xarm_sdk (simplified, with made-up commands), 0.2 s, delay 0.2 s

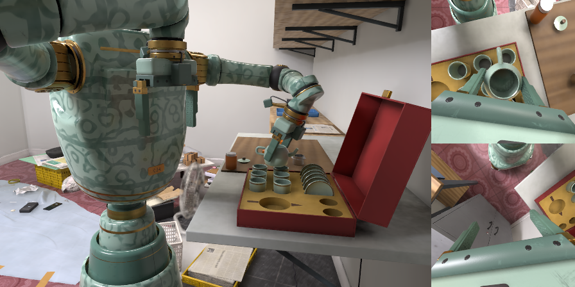R 384 -156 260, 0 0 -100, 0 100 0, 110. L 394 262 117, -40 0 -92, -1 100 0, 73. Base. Camera 823 -562 362, -61 76 -23, 78 63 1
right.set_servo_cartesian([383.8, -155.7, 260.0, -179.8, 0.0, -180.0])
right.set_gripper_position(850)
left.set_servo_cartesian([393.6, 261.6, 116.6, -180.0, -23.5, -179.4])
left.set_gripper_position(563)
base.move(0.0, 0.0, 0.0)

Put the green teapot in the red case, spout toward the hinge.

right.set_servo_cartesian([383.4, -155.9, 260.0, -179.8, 0.0, -180.0])
left.set_servo_cartesian([445.6, 161.0, 116.9, -180.0, -23.9, -175.3])
left.set_gripper_position(477)
base.move(0.1, -0.1, 0.0)
